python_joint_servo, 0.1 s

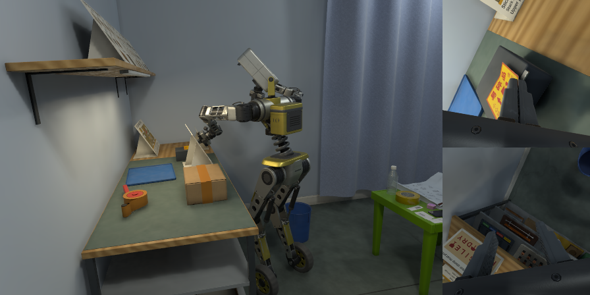R joints 98 59 -71 98 81 -100 116, 502 -326 318, 37 -7 -93, -92 -18 -35, 54. L joints 89 10 -124 69 44 -86 58, 621 199 89, 59 65 -48, -1 -59 -81, 0. Torso joints 406. Base. Camera -1126 1330 556, 76 -61 -23, -63 -77 -6
right.servo_j([1.716, 1.035, -1.247, 1.711, 1.410, -1.751, 2.027])
right.gripper.move(0.054)
left.servo_j([1.551, 0.168, -2.172, 1.208, 0.767, -1.495, 1.010])
left.gripper.move(0.000)
torso.move(0.406)
base.move(0.000, 0.000, 0.000)

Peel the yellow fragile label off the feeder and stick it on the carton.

right.servo_j([1.716, 1.040, -1.246, 1.717, 1.411, -1.750, 2.028])
left.servo_j([1.561, 0.205, -2.166, 1.285, 0.698, -1.511, 1.144])
